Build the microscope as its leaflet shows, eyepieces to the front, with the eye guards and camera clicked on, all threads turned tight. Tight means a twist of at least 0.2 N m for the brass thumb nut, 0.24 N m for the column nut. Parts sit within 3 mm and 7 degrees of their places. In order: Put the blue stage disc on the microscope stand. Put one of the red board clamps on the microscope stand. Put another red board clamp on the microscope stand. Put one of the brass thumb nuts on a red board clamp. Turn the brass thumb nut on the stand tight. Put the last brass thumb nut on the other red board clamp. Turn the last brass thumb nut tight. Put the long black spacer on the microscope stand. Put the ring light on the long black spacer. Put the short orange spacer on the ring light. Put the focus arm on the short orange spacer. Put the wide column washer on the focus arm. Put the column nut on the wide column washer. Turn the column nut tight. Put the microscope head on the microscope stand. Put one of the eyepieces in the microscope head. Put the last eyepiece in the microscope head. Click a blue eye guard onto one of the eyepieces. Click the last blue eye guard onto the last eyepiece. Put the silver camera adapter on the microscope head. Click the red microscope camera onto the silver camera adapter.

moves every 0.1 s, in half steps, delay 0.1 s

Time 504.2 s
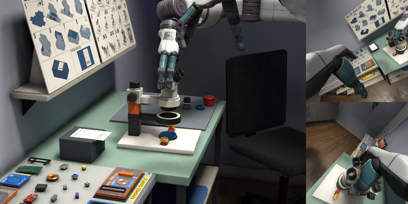C517 R513605667498600498479498402103t521496653i530619655m506620655e595557773 L538557567500600500598500478119t522514652i530370654m506370654e632552484

Rt500501500
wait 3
R500498500
hold
R500496500
R500488500
R500474500
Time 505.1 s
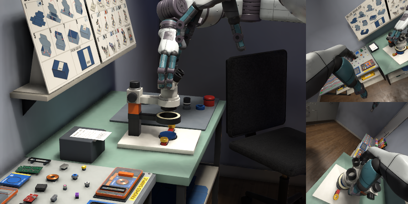C517 R513605667498600498479498402102t521497653i530619655m505619655e595557773 L538557567500600500598500478119t522514652i530370654m506370654e632552484

R500454500e498472499
R500434500e500462500
R500424500e498460496
R503426500e500466497
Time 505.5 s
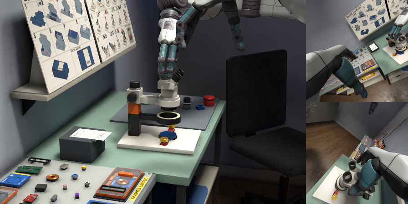C517 R513595667498600498479498402102t521497653i530619655m505619655e595552773 L537557567500600500598500478119t522514652i530370654m506370654e632552484

R502448501e500474497
R500476500
hold
hold
